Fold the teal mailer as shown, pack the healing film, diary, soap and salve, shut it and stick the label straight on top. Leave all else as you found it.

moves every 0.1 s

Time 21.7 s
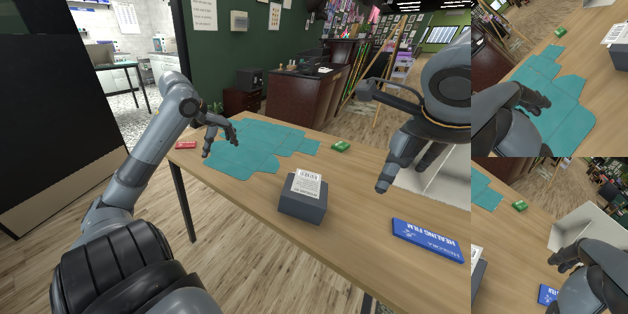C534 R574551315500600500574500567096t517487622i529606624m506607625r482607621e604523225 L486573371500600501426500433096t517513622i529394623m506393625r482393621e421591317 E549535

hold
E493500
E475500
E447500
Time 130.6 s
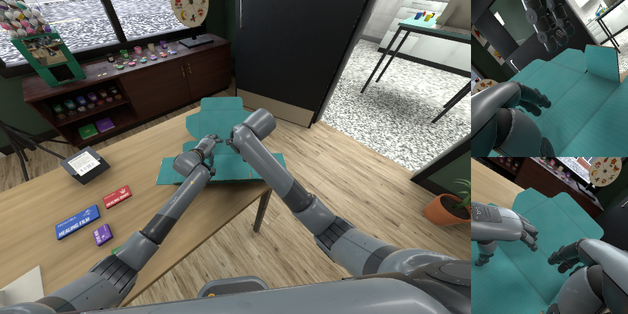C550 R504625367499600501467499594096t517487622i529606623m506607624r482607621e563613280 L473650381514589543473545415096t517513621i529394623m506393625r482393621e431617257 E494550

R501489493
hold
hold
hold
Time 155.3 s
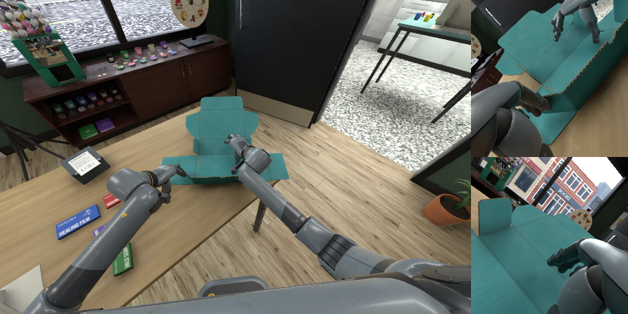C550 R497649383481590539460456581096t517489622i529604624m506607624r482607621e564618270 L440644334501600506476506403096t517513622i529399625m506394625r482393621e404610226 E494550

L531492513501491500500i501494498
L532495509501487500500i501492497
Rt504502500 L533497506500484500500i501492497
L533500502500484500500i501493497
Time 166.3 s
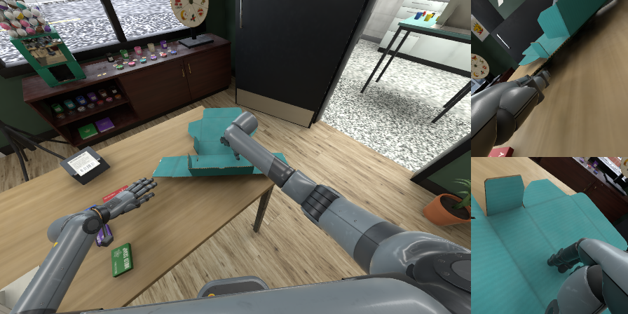C550 R496650386505599489457512590096t517487622i529604624m506607624r482607621e555602296 L407660318509597523464525410028t558397574i533357597m506347601r478356597e406606201 E494550

R500503502499500499500 L509509518
L510505521
L510502522
L508500518
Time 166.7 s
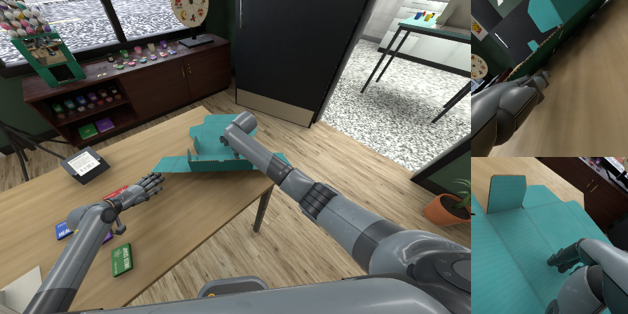C550 R496650386506599488457513589096t517487622i529604624m506607624r482607621e554601296 L411663327509597523464525410028t558397574i533357597m506347601r478356597e407610209 E494550

L505500512
L503500506
hold
hold
hold
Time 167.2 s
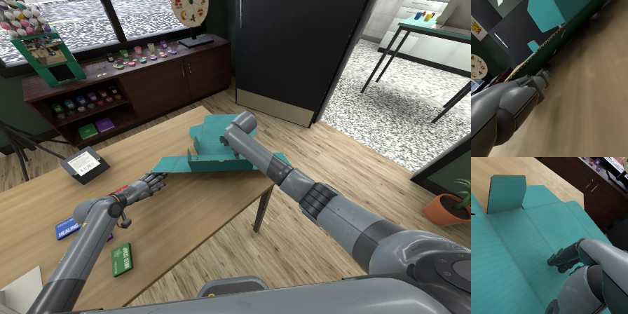C550 R496650386506599488457513589096t517487622i529604624m506607624r482607621e554601296 L412663331509597523464525410028t558397574i533357597m506347601r478356597e408611212 E494550

hold
L500499499
L500499498
R500499500 L500499498
hold
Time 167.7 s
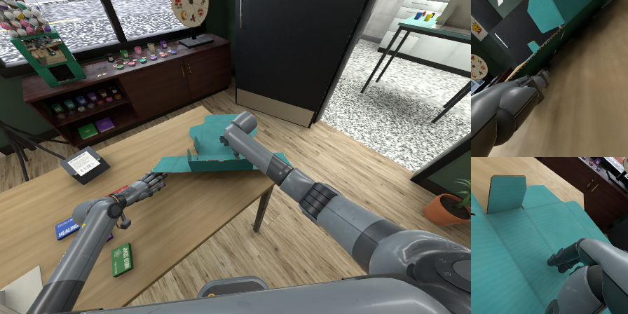C550 R496650386506599488457513589096t517487622i529604624m506607624r482607621e554601296 L412663330509597523464525410028t558397574i533357597m506347601r478356597e408611212 E494550

hold
hold
hold
R500501498503500502500
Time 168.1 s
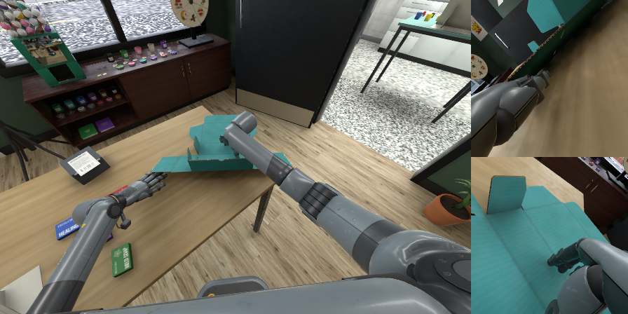C550 R496650386506599488457513589096t517487622i529604624m506607624r482607621e554601296 L412663330509597523464525410028t558397574i533357597m506347601r478356597e408611212 E494550

R501501496507500504500
R502502494512500506500
R502501493516500508500
R502502492518500509500
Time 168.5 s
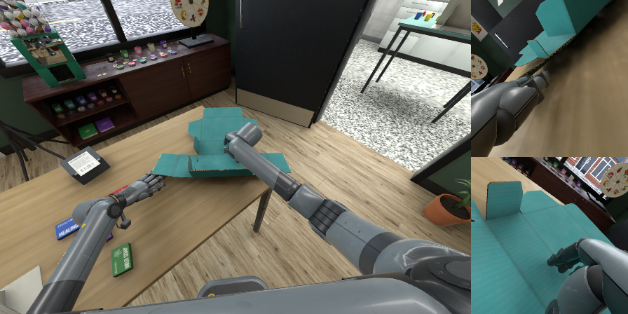C550 R496650385496600508457491590096t517487622i529604624m506607624r482607621e560608288 L412663330509597523464525410028t558397574i533357597m506347602r478356597e408611212 E494550

R502503491519500509500
R502504492519500509500 L501499500
R502504493518500509500 L501496500
R501503493514500507500 L504490499499500501500
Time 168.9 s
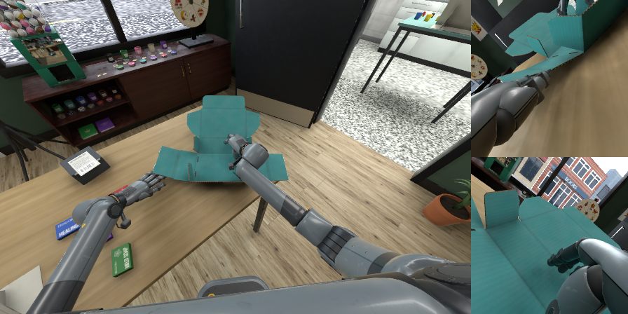C550 R496650383484593534460462584096t516487622i529604624m506607624r482607621e565616274 L413662330509597522464524410028t558397574i533358598m506347602r478356597e408611212 E494550

R501505495510500505500 L508482500498500501500e504502500
R501506498506500503500 L514475501497500501500
L520471501497500501500i500499498
R501509501t503500500 L525472501497500501500i500498498
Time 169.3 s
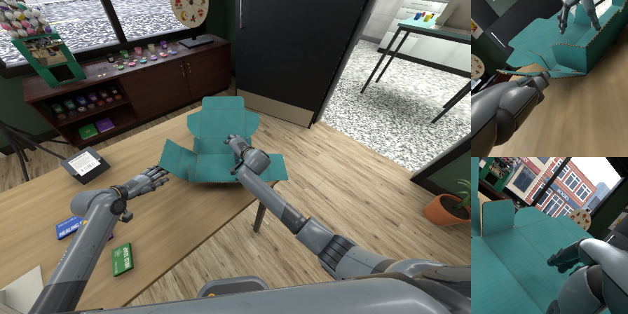C550 R496649382481590540461456581096t515487622i529604624m506607624r482607621e564618270 L420651330507598518464520409028t558397574i533359597m506347601r478356597e409612212 E494550

Rt504500500 L527475502497500501500
L529480502498500501500
L531484502498500501500i500499498
Rt505499500 L531488502498500501500i500498497
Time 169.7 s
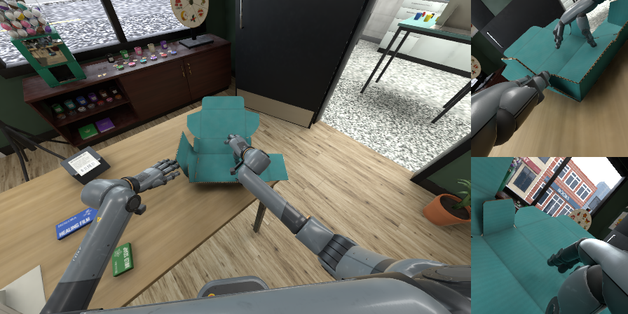C550 R496650382481590540461456581096t515488622i529604624m506607624r482607621e564618270 L432643331506599515464516408028t558397574i533358597m506347601r478356597e412614215 E494550

Rt505499500 L529491502498500501500i500498498
L523493501498501500500
Rt505499499 L515494501499501500500
Rt505498499 L502495501i500501500
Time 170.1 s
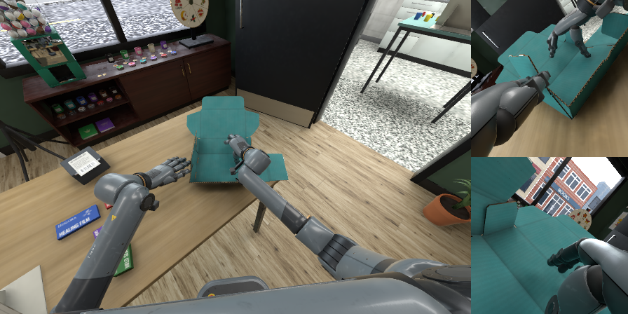C550 R496650382481590540461456581096t516488621i529604624m506607624r482607621e564618270 L441640331505599513464514408029t558397574i533356596m506347601r478356597e415616218 E494550

Rt505496498 L490493501502500499500i500502501
Rt504494498 L478488500503501499500i500500499
L470483500504501498500i500499499e488494495
R500506499501501501500 L467478503503500498500i500499500e487494499
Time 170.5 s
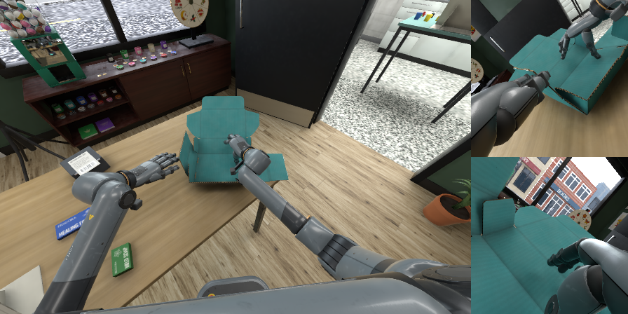C550 R496650382481590540461456581096t517487621i529604624m506607624r482607621e564617270 L431633331507598518464519409028t558397574i533357596m506347601r478356597e411614216 E494550

L469475508502500499500
L474474517502500500500i500500499
L478476525i500501500
L483480533
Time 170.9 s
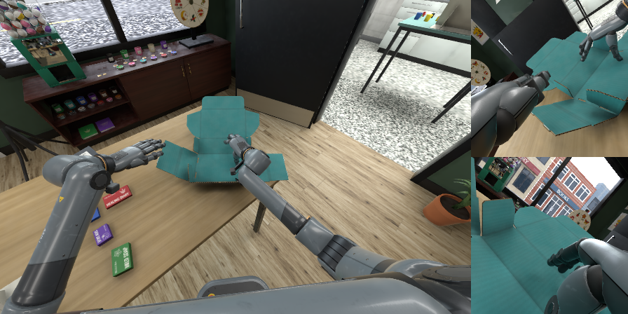C550 R496650382481589540461455580096t517487621i529604624m506607624r482607621e564618270 L420622339508598520464521409028t558397574i533358596m506347601r478356597e405611224 E494550

L488484536
L493489531
L496493522
L498497512
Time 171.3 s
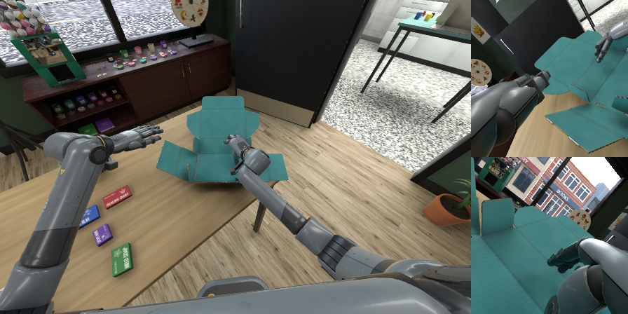C550 R496650382481589540461455581096t517486621i529604624m506607624r482607621e564618269 L417618350508598519464521409028t558397574i533358596m506347601r478356597e401608237 E494550

hold
hold
hold
Lt503502501i500501502
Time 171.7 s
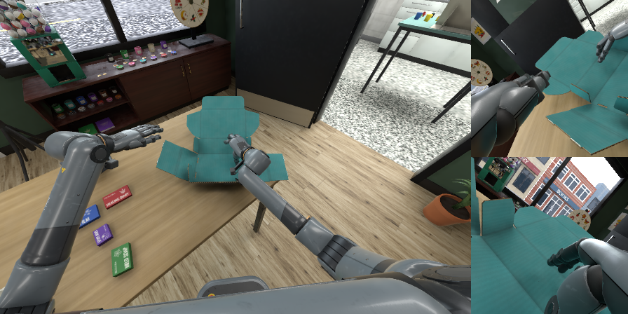C550 R496650382481589540461455580096t517487621i529604624m506607624r482607621e564618269 L417617351508598520464521409028t559397574i533358596m506347601r478356597e401608238 E494550

Lt518518511i499508510m500506506r500502502
Lt521546529i498517517m500517514r501510510
Lt499574543i496531523m500532519r503524518
Lt457588539i497524516m500532515r503529519
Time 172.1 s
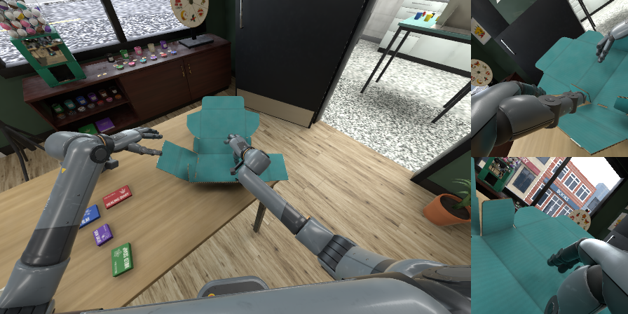C550 R496650382481589540461455580096t517487621i529604624m506607624r482607621e564618269 L417618351508598520464522409061t573455612i530382618m506373619r480374612e401608238 E494550

Lt444571520i498518509m500527508r502520511
Lt459539504r501514506
Lt482519496
Lt490507498
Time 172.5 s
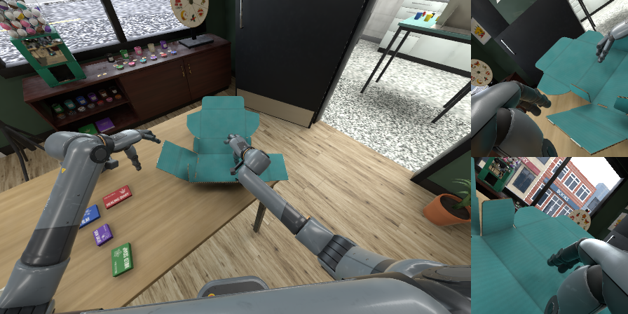C550 R496650382481589540461455580096t517487621i529604624m506607624r482607621e564618269 L417618351508598520464522409096t523512622i529394623m506393624r482392621e401608238 E494550

hold
hold
hold
Rt503496498
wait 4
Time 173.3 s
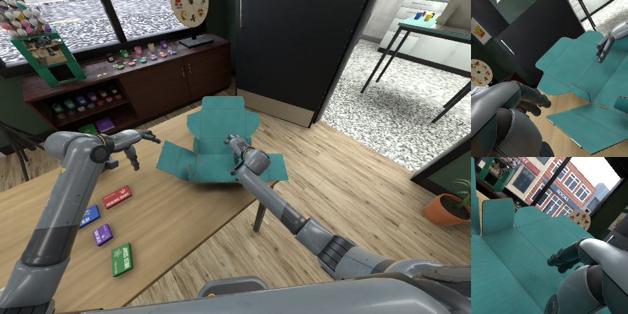C550 R496650382481589541461455580096t517487620i529604624m506607624r482607621e564618269 L417618351508598520464522409096t517512622i529394623m506393624r482393621e401608238 E494550

hold
hold
hold
Rt502496499
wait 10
L509501506
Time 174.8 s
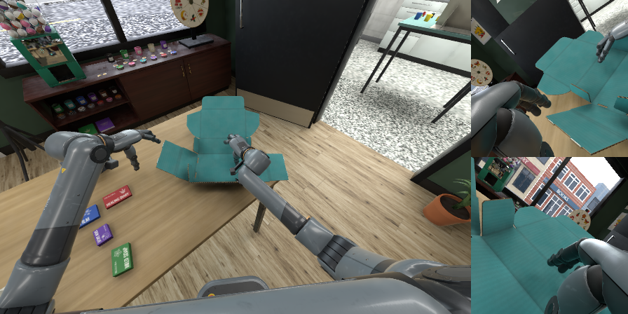C550 R496650382481589540461455581096t517487620i529604624m506607624r482607621e564618269 L417618351508598520464521409096t517512622i529394623m506393624r482393621e401608238 E494550

L519503512
L530504519499500501500
L539505524499499501500
L545506527499499500500
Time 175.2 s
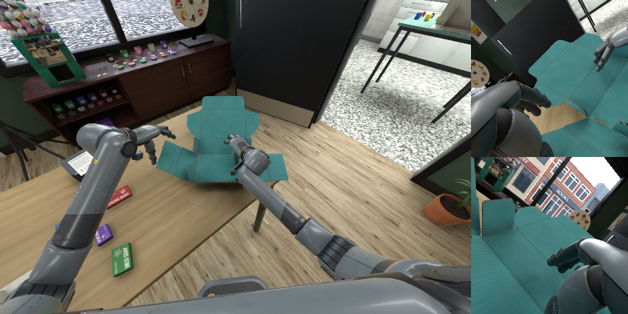C550 R496650382481589540461455580096t517486620i529604624m506607624r482607621e564618269 L429619359507598519465520409096t517512622i529394623m506393624r482393621e405609247 E494550

L546506528499499500500
L546506528499499501500
L546506528
L545508527
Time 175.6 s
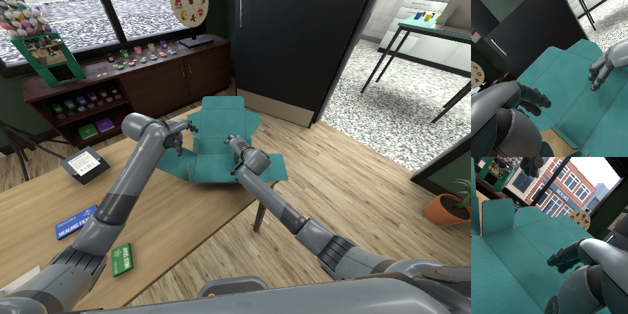C550 R496650382481589540461455581096t517487620i529604624m506607624r482607621e564618269 L451622373507598517466518408096t517512622i529394623m506393624r482393621e415610261 E494550

L543511525501499500500
L536520520504499499500
L529531514508500497500
R502503500499501500500 L522541508511500495500
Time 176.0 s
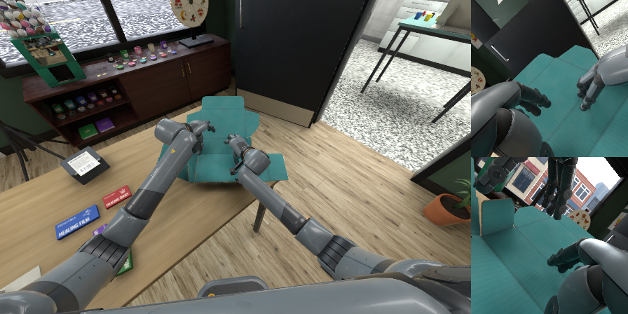C550 R496650382481589540461455581096t517487620i529604624m506607624r482607621e564618269 L465631381508597522467523409096t517512622i529394623m506393624r482393621e425611267 E494550

R503498500497501499500 L516545503513500495500
R505485501494502497500t502496498 L512542500513500495500
R507471502491502495500t500499500 L510535498511500495500
R508460501487501494500t498503502 L506524497508499496500e506506487
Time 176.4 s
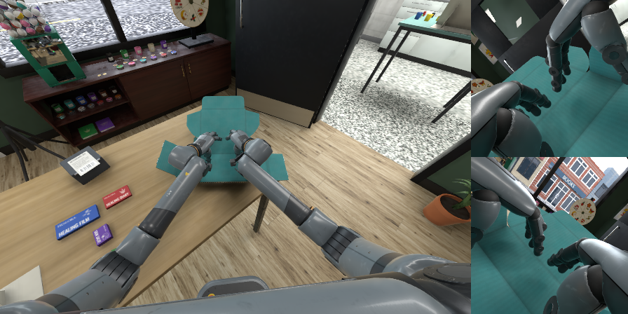C550 R499643382486594532461465585096t519483619i529604624m506607624r482607621e567615274 L471648382514591538469541414096t517512622i529394623m506393624r482393621e431616258 E494550

R510456499485500494500 L503513498505499498500e500502493
R515459492487500494500 L500506499e499500497
R522466485491501495500t499501501 Le500501498
R530475476495501498500
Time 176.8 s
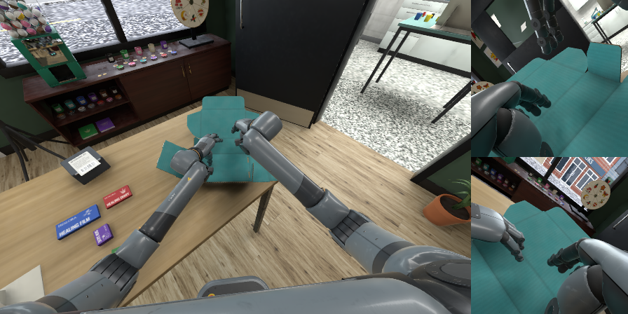C550 R507625377494599515460484590096t517487622i529604624m506607624r482607621e572609283 L472650382515589542470545416096t517513622i529394623m506393624r482393621e431617257 E494550

R536483469
R538488466500501500500
R539489465e533501466
R538489466500501500500
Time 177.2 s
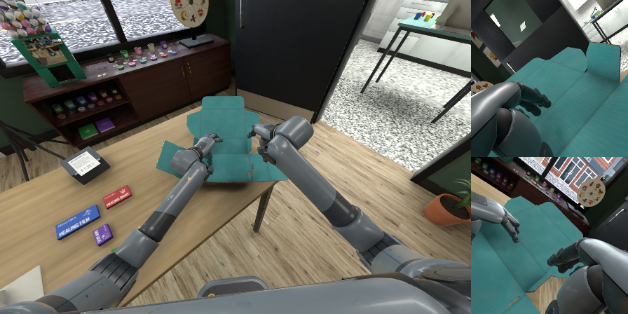C550 R524619362494599516461483591096t517487622i529604624m506607624r482607621e585611270 L472650382515590542469544416096t516513622i529394623m506393624r482393621e431617258 E494550

R536490468500501500500
R529492474500501500500
R520495482 Lt502500500
R510498492 L499507500501500499500
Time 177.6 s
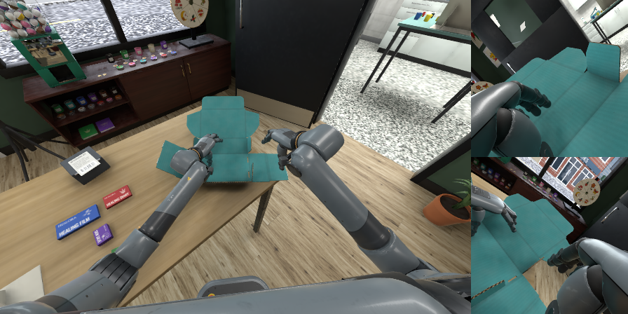C550 R535615352493598517462482591096t517487622i529604624m506607624r482607621e594610257 L472650382515590542469545416096t516512622i529394623m506393624r482393621e431617258 E494550

hold
hold
R500501501 Lt503501499
L498506500
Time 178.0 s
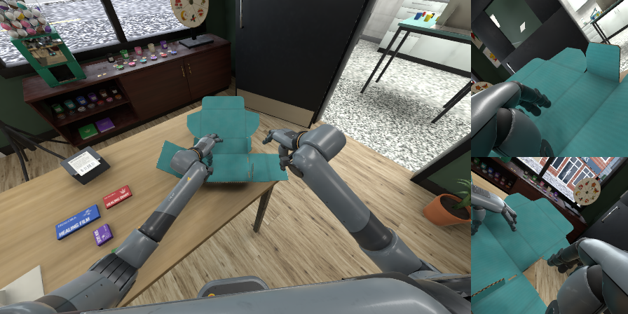C550 R535615352494598516462483591096t517487622i529604624m506607624r482607621e595610256 L472650382515589542469545416096t516512622i529394623m506393624r482393621e430617257 E494550

hold
L499505500t503502499
R501501501 Lt502504498
Lt502506498
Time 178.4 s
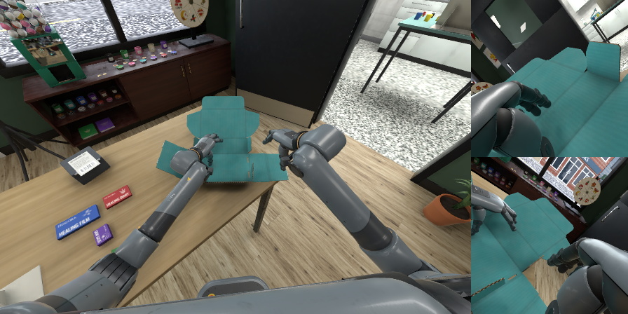C550 R535615352494598516462483591096t517487622i529604624m506607624r482607621e595610256 L472650382515589542469545416096t517512621i529394623m506393624r482393621e431617257 E494550

Lt502505498
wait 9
Lt501504498
hold
hold
Lt501504499
Rt507504502i501505498m500501500
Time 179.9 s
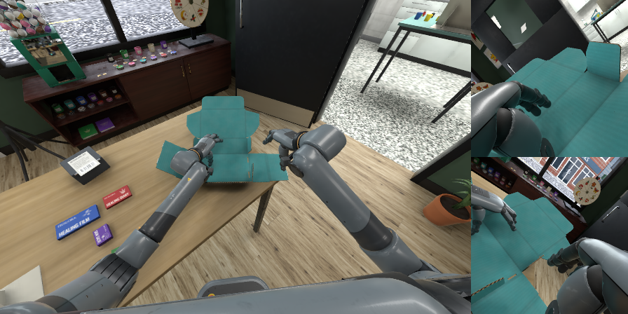C550 R535616352494599516462483591096t517487622i529604624m506607624r482607621e595610256 L472650382516589543469546416096t517514620i529394623m506393624r482393621e431617257 E494550

Rt535524502i501511495m500508499r500504498
Rt557555489i503526485m500522495r499512495
Rt550580468i504534476m500535485r497527485
Rt512587454i503527478m500533480r497530480
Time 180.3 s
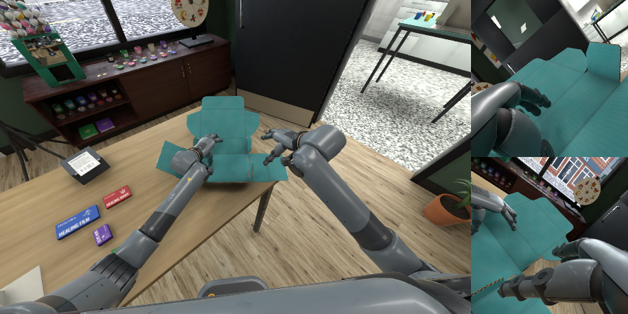C550 R535616352494599516462483591074t577539611i532628611m506631619r481622615e595610256 L472650382516589543469545416096t517514620i529394623m506393624r482393621e431617257 E494550

Rt485562464m500517488 Lt500503498
Rm500509492r499509491
Rt487510495i500503496m500505495r500504495
Rt492505498 Lt500503499
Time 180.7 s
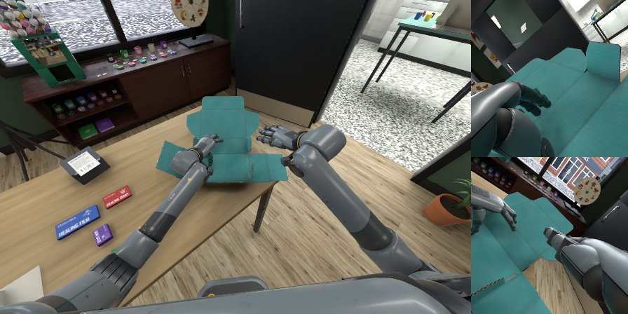C550 R535616352494599516462483591029t564600576i533640600m506651604r478642599e595610256 L472650382516589543469545416096t517514620i529394623m506393624r482393621e431617257 E494550

hold
Rr500501500
Rt499500500
R503503498t501500500 L498504499498500501500
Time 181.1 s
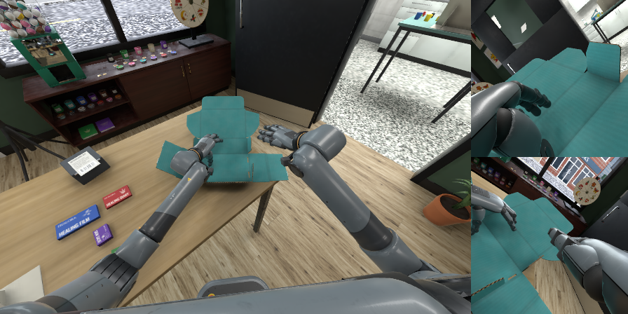C550 R535616352494598516462483591027t559603574i533640600m506653601r478645597e595610256 L472650382516589543470545416096t517514620i529394623m506393624r482393621e431617257 E494550

R509508492500500501500t499500500 L499502499496500502500
R517514484501499501500 L499499500493500503500
R526521477502498501500 L500496501490499504500
R531525472502498501500 L501493501488500504500t500501500
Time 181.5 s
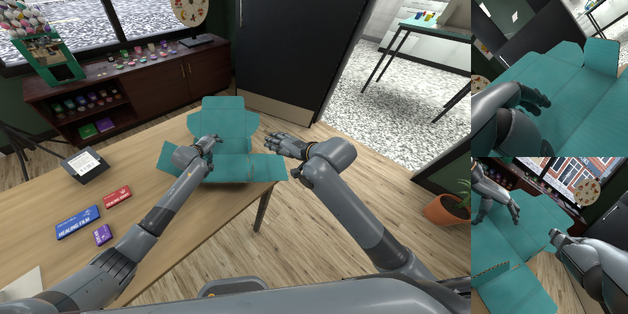C550 R541620347493598517462481590027t558603574i533640600m506653601r478644597e599609243 L472650381513593535468537413096t517516619i529394623m506393624r482393621e430615261 E494550

R533527470502498501500 L502492501487500505500t500498502
R533528470501498501500 L501492502487500506500t500497502
R533528470501498501500 L501492502486500506500
R533528471502498501500 L501493502486500505500t500499501
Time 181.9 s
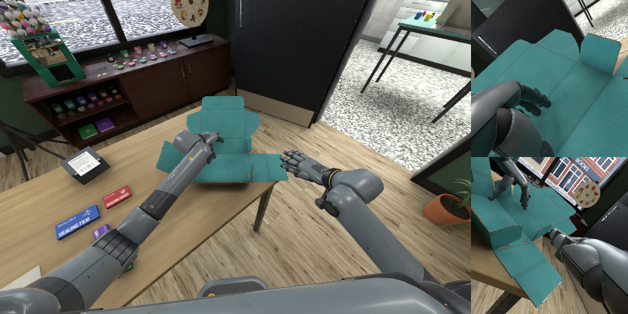C550 R556632334491598520459478589027t557603574i533640600m506653601r478644597e603601219 L473647382506599516466517407096t517514621i529394623m506393624r482393621e430610270 E494550

R532529472502498501500 L502493502487500505500
R526529477501498501500 L501496503489500505500
R518529486 L501499504491500504500
R509530496500499500500 L500504506494500502500
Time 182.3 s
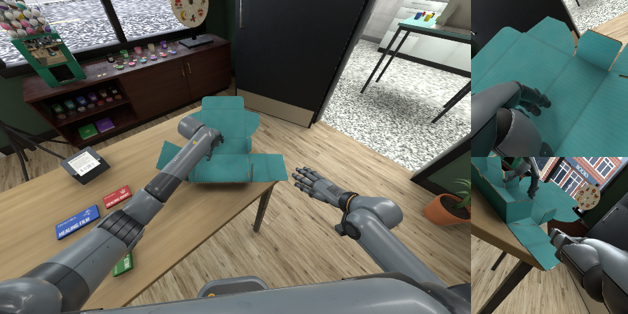C550 R569646323489597522457475587027t557603574i533640600m506653601r478644597e606591207 L473645382499600496466496406096t517513622i529394623m506393624r482393621e432604280 E494550

R500531504 L500507507497500501500
R496529509 L500509507497500501500
R494525510e489519511 L500509506497500502500
R493520512 L500506505497500502500e501490510
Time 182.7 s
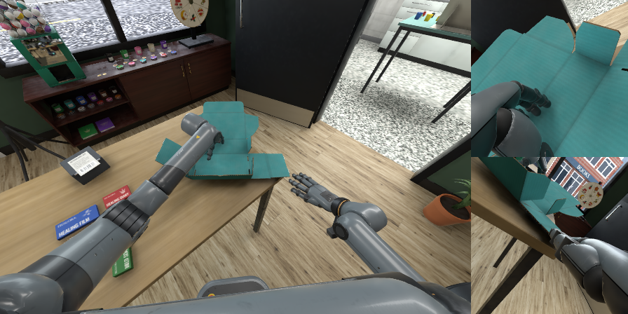C550 R568658326488597522456475586027t557603574i533640600m506653601r478644597e604596211 L473649385497599490466490407096t517513622i529394623m506393624r482393621e435601283 E494550

R492514516 L500504503498500501500e497491509
R490508519 L499502502499500500500e497494505
R488503522 L499502501499500500500e499498502
R489501520
